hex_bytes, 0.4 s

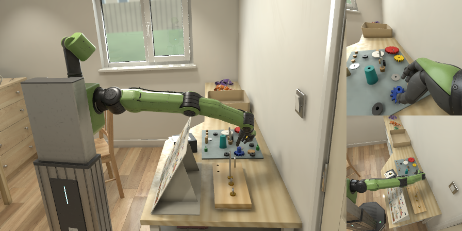R 314 655 1412, -30 91 30, 71 0 70, 41, tips 15 19 124, 24 76 126, 6 75 125, -10 40 66. Base. Camera 737, -2 32 95, 100 6 0

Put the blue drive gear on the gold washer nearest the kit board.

7C57FC83F7D17FD85DBFF80686A7EE8007BA7F38007CD7F98007FB7F4800800800
